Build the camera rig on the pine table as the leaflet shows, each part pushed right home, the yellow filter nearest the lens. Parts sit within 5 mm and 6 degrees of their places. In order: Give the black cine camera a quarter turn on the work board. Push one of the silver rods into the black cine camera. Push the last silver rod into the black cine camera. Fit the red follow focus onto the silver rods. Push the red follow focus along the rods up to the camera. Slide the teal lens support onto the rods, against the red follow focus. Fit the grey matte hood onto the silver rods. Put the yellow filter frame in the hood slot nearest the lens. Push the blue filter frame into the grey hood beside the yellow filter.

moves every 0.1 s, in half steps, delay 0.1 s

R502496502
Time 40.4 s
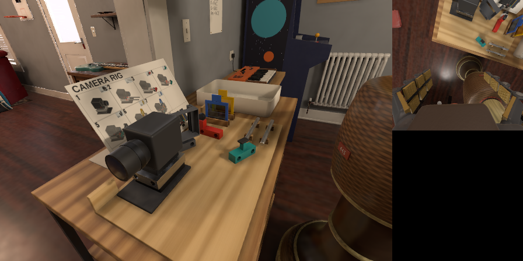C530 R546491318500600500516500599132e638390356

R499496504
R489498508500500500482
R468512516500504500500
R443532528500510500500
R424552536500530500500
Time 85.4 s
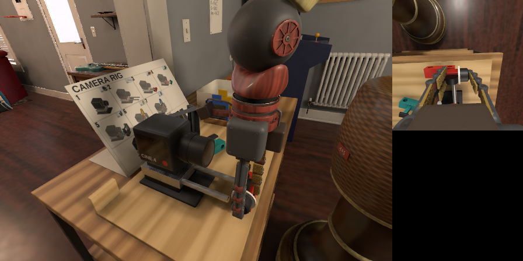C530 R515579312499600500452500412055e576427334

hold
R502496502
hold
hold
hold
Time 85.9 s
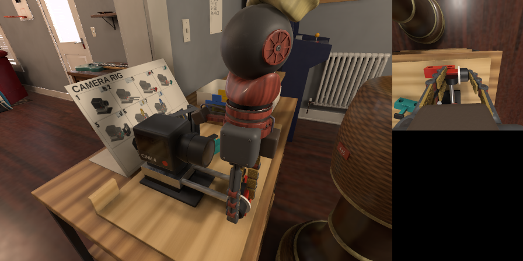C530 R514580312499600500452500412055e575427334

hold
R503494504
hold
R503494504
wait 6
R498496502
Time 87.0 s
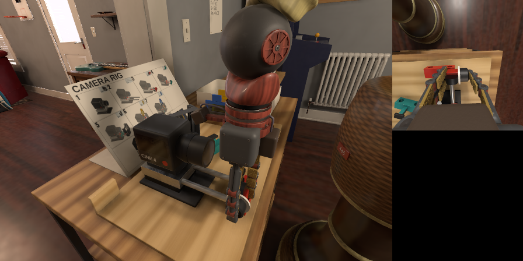C530 R514580312499600500452500412055e575427334

R496496503
R493496505502500498500
R489496508
R485494510
R487494510
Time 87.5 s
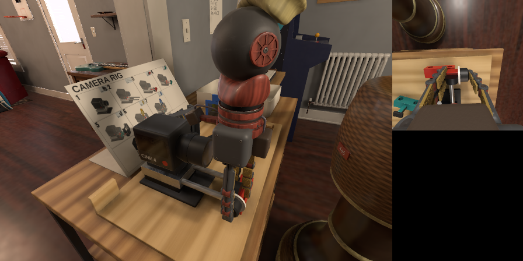C530 R512580313500600501452501412055e574429334

R491494509
R495494507
hold
hold
hold
R493496507
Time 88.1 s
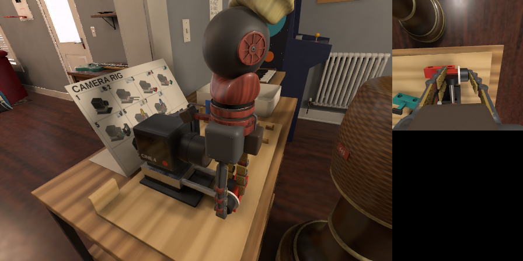C530 R509580315500600501452501412055e573429335

R483496512
R470494520
R463494525
R470494520
R485498512500500502521
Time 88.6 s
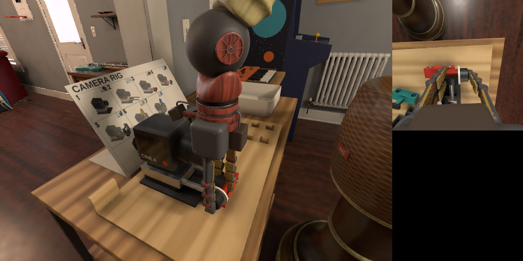C530 R503580318500600501452501412055e569431337

R497496504
hold
hold
hold
hold
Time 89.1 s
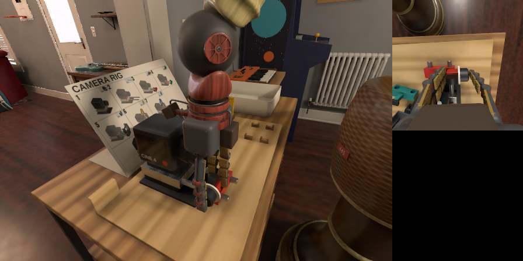C530 R501580319499600501452500412068e568432338

hold
R508496497
R519496493
R539496487
R555498487498500498500
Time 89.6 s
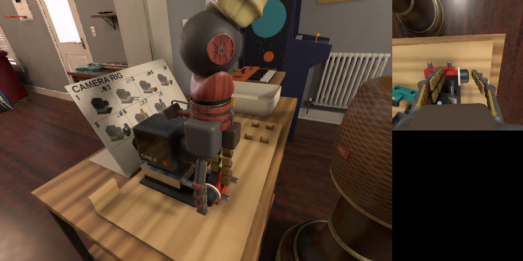C530 R503580318499600501452500412076e571430337

R560500510
R553502533
R538506543500502500500
R523512539500504500500
R502508530500504500500
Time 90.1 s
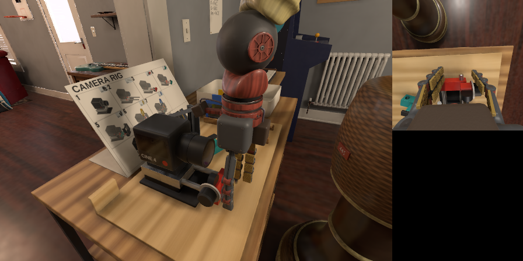C530 R515581323500600500451500413076e574427339

R483504524
R465500525
R452496531
R444494534
R446496531
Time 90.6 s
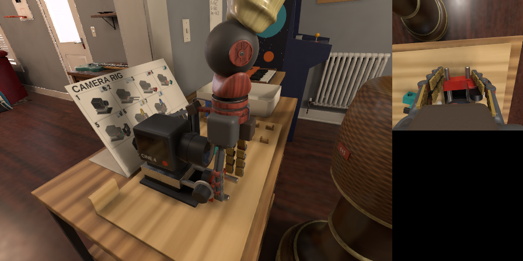C530 R510583330501600500449500414076e570430343

R457496526
R474496518
R487494510
R495494505
Re484506498
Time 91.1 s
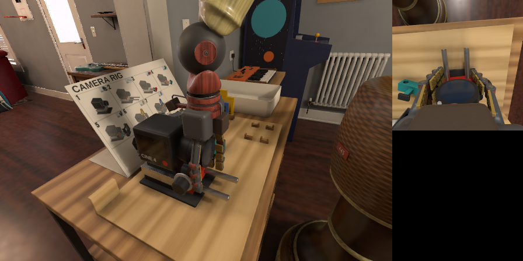C530 R499583335500600500450500414076e566433346

R499496504500500500500
hold
hold
R506492499
R515484492
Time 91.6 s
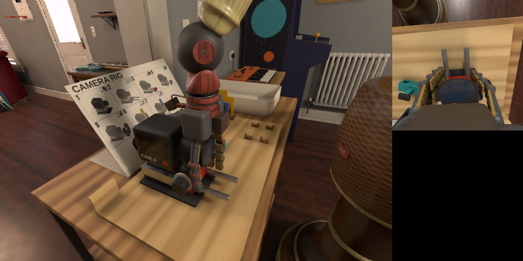C530 R499583335501600500449500414076e565433346

R536472483
R554464481500500500530
R561460504
R563464534500502500500
R565470568500508500500
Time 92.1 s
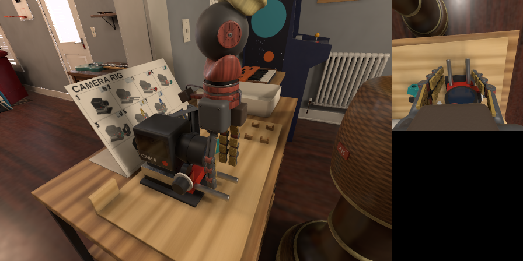C530 R511575334500600500449500414076e576423347

R566474586500514500500
R556480589500518498500
R539488586500522498500
R499496585502524498500
R463502584502524498500
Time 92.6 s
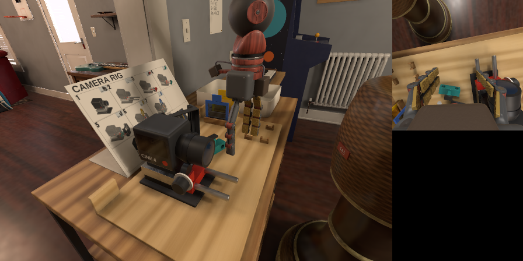C530 R524571354499600499438499421105e584416357

R440506579502522500500
R440510568502520500500
R452510553502514500500
R468512536500508500500
R483512520
